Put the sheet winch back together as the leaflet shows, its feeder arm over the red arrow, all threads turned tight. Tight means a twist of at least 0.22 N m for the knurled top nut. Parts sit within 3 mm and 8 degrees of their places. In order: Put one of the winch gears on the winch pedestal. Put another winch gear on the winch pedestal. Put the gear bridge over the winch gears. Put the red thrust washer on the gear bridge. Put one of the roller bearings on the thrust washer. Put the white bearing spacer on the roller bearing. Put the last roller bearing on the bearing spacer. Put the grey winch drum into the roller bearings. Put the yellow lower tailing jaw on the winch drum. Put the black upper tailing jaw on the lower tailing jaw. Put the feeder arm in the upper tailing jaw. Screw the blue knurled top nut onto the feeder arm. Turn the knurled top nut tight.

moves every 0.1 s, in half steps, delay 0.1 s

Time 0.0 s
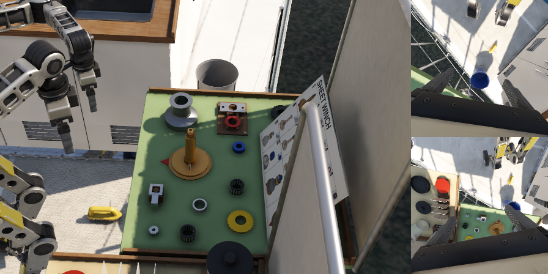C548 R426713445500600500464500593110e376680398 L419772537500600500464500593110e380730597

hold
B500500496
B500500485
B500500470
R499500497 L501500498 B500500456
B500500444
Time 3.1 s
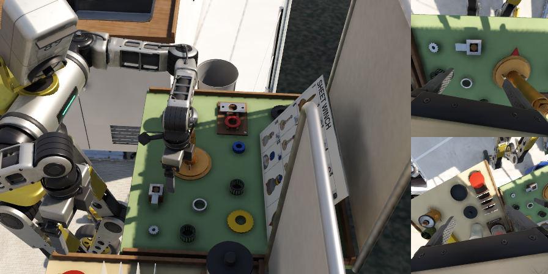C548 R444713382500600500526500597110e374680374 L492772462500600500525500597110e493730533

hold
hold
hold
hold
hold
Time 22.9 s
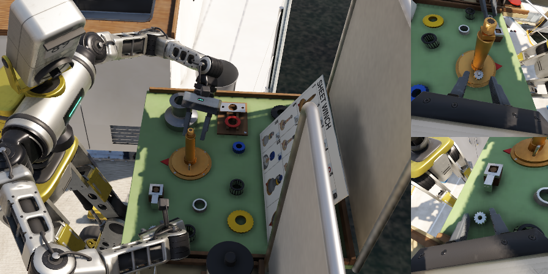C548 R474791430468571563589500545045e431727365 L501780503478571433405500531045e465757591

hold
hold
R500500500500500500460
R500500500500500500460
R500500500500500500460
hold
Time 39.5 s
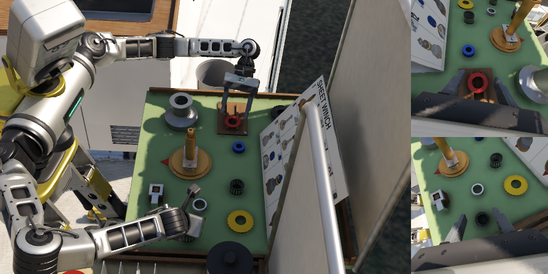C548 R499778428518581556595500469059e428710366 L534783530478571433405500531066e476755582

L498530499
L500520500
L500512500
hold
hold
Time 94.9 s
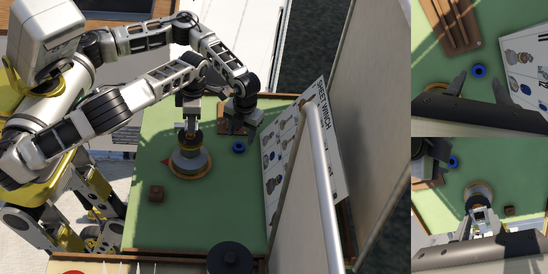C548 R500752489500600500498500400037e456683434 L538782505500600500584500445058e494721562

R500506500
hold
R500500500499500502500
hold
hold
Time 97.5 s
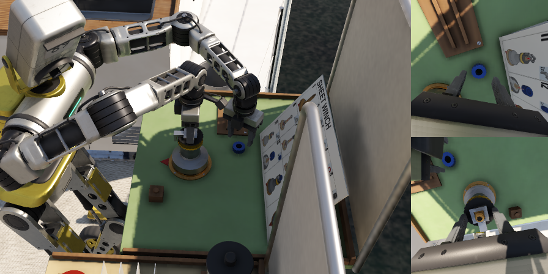C548 R500760490500600500495500400056e458686435 L538784505500600500584500445058e494722562

R500462500 L498542499e501508496
R500470500 L499532497e501512498
R500484500 L500522500
R500494500 L500514500
hold
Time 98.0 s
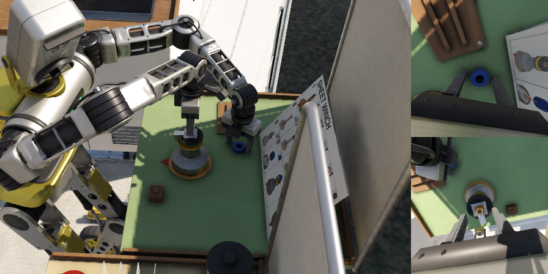C548 R500753490500600500495500400056e456683435 L537793505500600500584500445058e494725562

hold
hold
L502500501500500500473
hold
L500500500
hold
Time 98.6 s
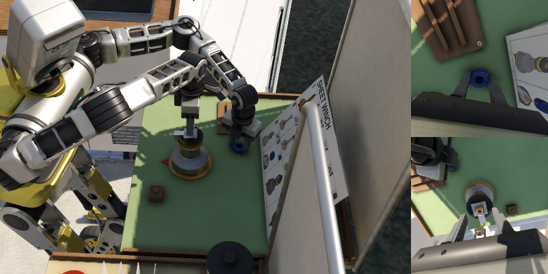C548 R500753490500600500495500400056e456683435 L537793505500600500584500445039e494725561

R496500492 L500496500
R491496479 L500488500
R484492458 L494472498
R473488435 L486452493
R467486417 L475432486502500501500
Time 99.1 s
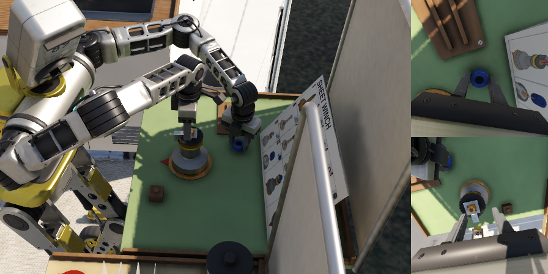C548 R497752484500600500495500400056e455681430 L537789505500600500584500445039e494724562

R463486409e460470419 L464418482
R462488407e453474419 L456410479
R461494409500500500500e453482419 L453408478
R462500407 L453406476
R462506407 L453406476
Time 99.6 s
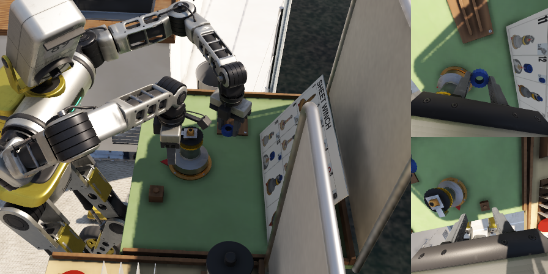C548 R487749459501600501495501400056e444674407 L526766499500600500584500445039e493714563

R461512409 L448418474
R464512412 L439438469
R472510427 L428464465
R478508449 L417492459
R489504472 L420510462
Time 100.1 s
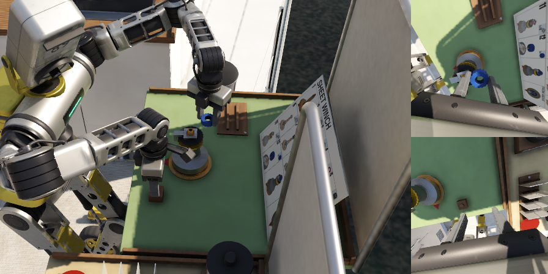C548 R478752436500600501494501400056e431676387 L509749491500600501584500445039e491705561

R495500490 L435518469
R501500498e496494505 L455518479
L476516489
L493510495
hold
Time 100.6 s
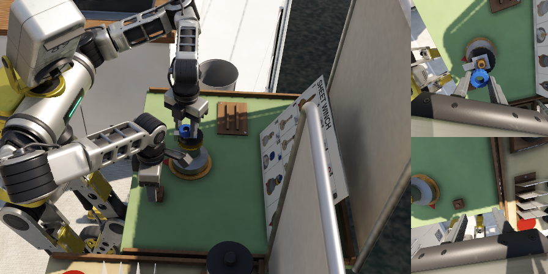C548 R477752434500600500495500400056e428676385 L496753485500600501584500445039e493704556

hold
hold
L502500505
L507500511
L512502519
L514506525
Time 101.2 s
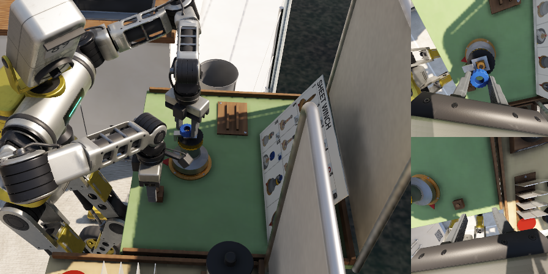C548 R477752434500600500494500400056e428676385 L497754486500600500584500445039e492705557

L512508519
L508512512
L504514506
L501512503
L500508500
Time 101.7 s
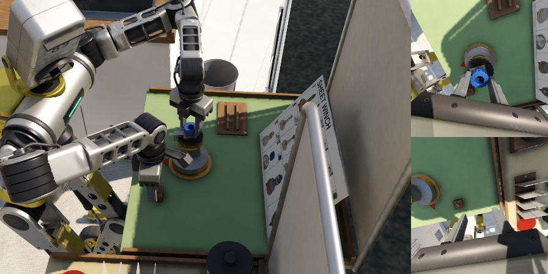C548 R477752434500600500494500400056e428676385 L499757490500600501584500445039e492707561

L500506500
Le498492499
hold
hold
R500500500
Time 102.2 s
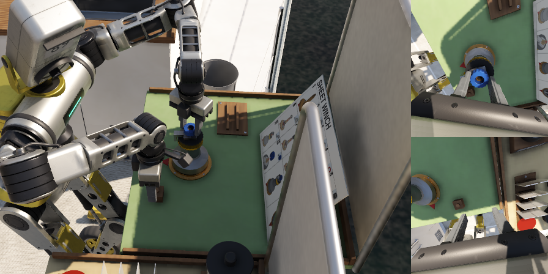C548 R477752434500600500494500400056e428676385 L499757490500600501584500445039e492706561

L501504498498506499500
L501504498498542499500
L501504498500582500500
L501504498500600500500
L501504498500604500500
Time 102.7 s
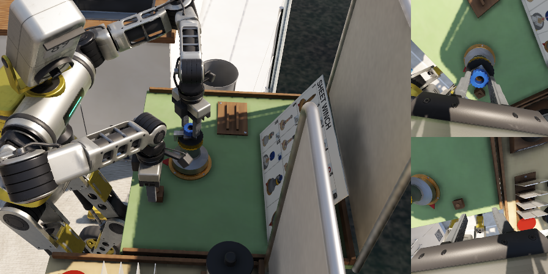C548 R477752434500600500494500400056e428676385 L499757490500600500556500417039e492707561

L501504498500604500500
L501504498500604500500
L501504498500606500500
L501504498500606500500
L500504500500604500500e501508503
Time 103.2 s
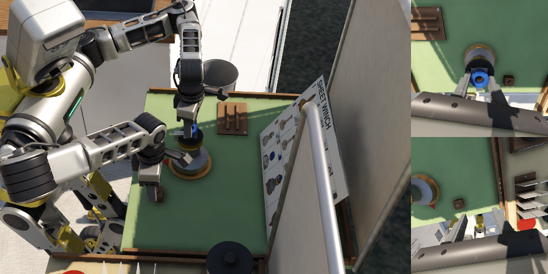C548 R477752434500600500494500400056e428676385 L499757490500600500472500404039e493711561

L500504500500604500500
L501504498502604501500
L501504498502604501500
L501504498500604500500
L500504500500606500500
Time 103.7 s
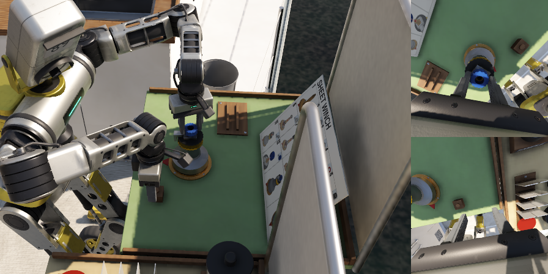C548 R477752434500600500494500400056e428676385 L499758490500600500403500477039e494714561

L500504500500606500500
L501504498500604500500e501504498
L501504498500604500500
L501504498500604500500
L500504500500604500500
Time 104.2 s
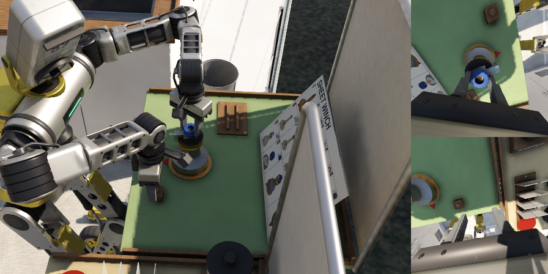C548 R477752434500600500494500400056e428676385 L499758490500600500420500560039e494716561

L500504500500606500500
L501504498502606501500
L501504498502604501500
L501504498500604500500e500500500
L501504498500604500500e497480503
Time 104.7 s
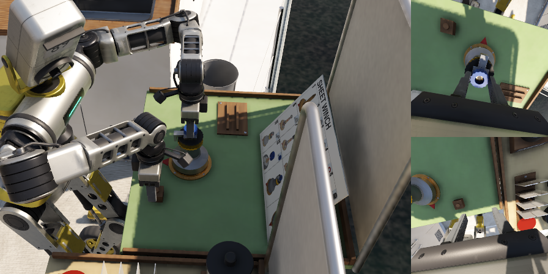C548 R477752434500600500494500400056e428676385 L499758490500600500504500600039e494719560

L501504498502604501500
L501504498500604500500
L501504498500606500500
L501504498500598500500
L501504498500562500500
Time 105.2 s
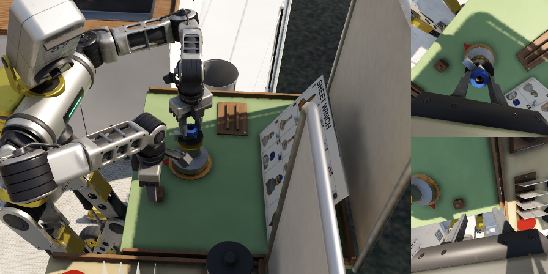C548 R477752434500600500494500400056e428676385 L499758490500600500589500545039e494718560

hold
hold
L501504498500502500500
hold
hold
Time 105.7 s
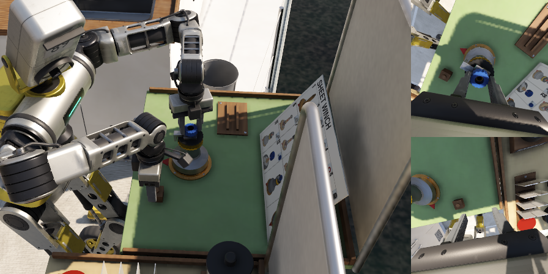C548 R477752434500600500494500400056e428676385 L499758490500600500596500528039e494719560

L501504498500500500514
hold
hold
hold
L500498500500494500500
